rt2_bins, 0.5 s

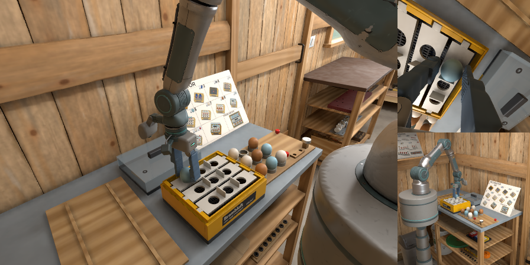R 463 303 947, 0 0 -100, 85 53 -1, 49. Base. Camera -115 449 1420, 82 -30 -49, -37 -93 -5

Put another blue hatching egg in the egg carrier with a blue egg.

0 129 91 166 128 128 128 116 128 128 128
